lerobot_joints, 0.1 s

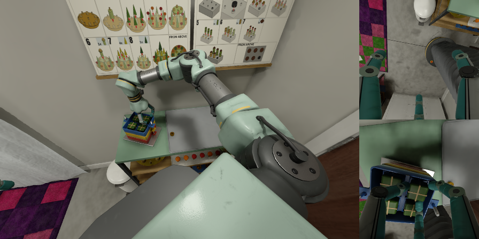R joints 95 27 -110 81 -116 95 3, 568 -194 128, -1 -13 -99, -93 -37 5, 45, tips 0 -30 146, 27 15 146, -26 15 146. L joints 112 61 -86 124 -114 128 -59, 369 289 336, 0 0 -100, 19 -98 0, 142, tips 0 82 147, 71 -41 147, -71 -41 147. Torso joints 400. Base. Head -39 48. Camera 88 -49 633, 52 -42 -75, -63 -78 0
{"right_j1.pos": 94.7, "right_j2.pos": 27.2, "right_j3.pos": -109.7, "right_j4.pos": 81.5, "right_j5.pos": -116.1, "right_j6.pos": 94.9, "right_j7.pos": 2.9, "right_grip.pos": 32, "right_thumb_x.pos": 0.0, "right_thumb_y.pos": -30.3, "right_thumb_z.pos": 146.2, "right_index_x.pos": 26.7, "right_index_y.pos": 15.2, "right_index_z.pos": 146.4, "right_middle_x.pos": -26.4, "right_middle_y.pos": 15.3, "right_middle_z.pos": 145.8, "left_j1.pos": 112.0, "left_j2.pos": 61.1, "left_j3.pos": -86.3, "left_j4.pos": 123.9, "left_j5.pos": -114.0, "left_j6.pos": 128.5, "left_j7.pos": -59.5, "left_grip.pos": 100, "left_thumb_x.pos": 0.0, "left_thumb_y.pos": 82.0, "left_thumb_z.pos": 146.6, "left_index_x.pos": 71.1, "left_index_y.pos": -41.0, "left_index_z.pos": 146.5, "left_middle_x.pos": -71.1, "left_middle_y.pos": -41.0, "left_middle_z.pos": 146.5, "t1.pos": 399.8, "forward.pos": 0.0, "left.pos": 0.0, "turn_left.pos": 0.0, "pan.pos": -39.2, "tilt.pos": 48.0}

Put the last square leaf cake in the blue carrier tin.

{"right_j1.pos": 94.2, "right_j2.pos": 27.6, "right_j3.pos": -109.1, "right_j4.pos": 81.8, "right_j5.pos": -115.9, "right_j6.pos": 94.1, "right_j7.pos": 3.2, "right_grip.pos": 21, "right_thumb_x.pos": 0.0, "right_thumb_y.pos": -22.1, "right_thumb_z.pos": 143.7, "right_index_x.pos": 15.7, "right_index_y.pos": 9.2, "right_index_z.pos": 142.9, "right_middle_x.pos": -16.7, "right_middle_y.pos": 10.9, "right_middle_z.pos": 142.8, "left_j1.pos": 112.1, "left_j2.pos": 61.1, "left_j3.pos": -86.3, "left_j4.pos": 123.9, "left_j5.pos": -114.0, "left_j6.pos": 128.5, "left_j7.pos": -59.5, "left_grip.pos": 100, "left_thumb_x.pos": 0.0, "left_thumb_y.pos": 82.0, "left_thumb_z.pos": 146.6, "left_index_x.pos": 71.1, "left_index_y.pos": -41.1, "left_index_z.pos": 146.5, "left_middle_x.pos": -71.1, "left_middle_y.pos": -41.1, "left_middle_z.pos": 146.5, "t1.pos": 399.8, "forward.pos": -0.1, "left.pos": 0.0, "turn_left.pos": 0.0, "pan.pos": -39.1, "tilt.pos": 48.0}
